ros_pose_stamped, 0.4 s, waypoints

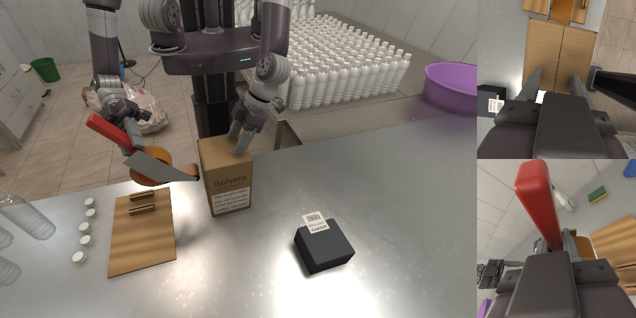R 476 -322 312, 92 22 -31, 0 -81 -58, 26. L 468 -58 254, 1 -43 -90, -100 0 -1, 59. Base. Camera 952 -189 690, -68 19 -71, 28 96 -1
right_pose: {position: {x: 0.4763, y: -0.3225, z: 0.3117}, orientation: {x: -0.792, y: 0.171, z: -0.529, w: 0.253}}
right_gripper: {position: 0.0263}
left_pose: {position: {x: 0.4676, y: -0.0584, z: 0.2535}, orientation: {x: 0.689, y: -0.691, z: 0.157, w: 0.152}}
left_gripper: {position: 0.0594}
base: {forward: 0.0000, left: 0.0000, turn_left: 0.000}

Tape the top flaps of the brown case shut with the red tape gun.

right_pose: {position: {x: 0.4764, y: -0.3110, z: 0.3120}, orientation: {x: -0.806, y: 0.164, z: -0.506, w: 0.260}}
right_gripper: {position: 0.0000}
left_pose: {position: {x: 0.4664, y: -0.0583, z: 0.2504}, orientation: {x: 0.690, y: -0.690, z: 0.155, w: 0.153}}
left_gripper: {position: 0.0603}
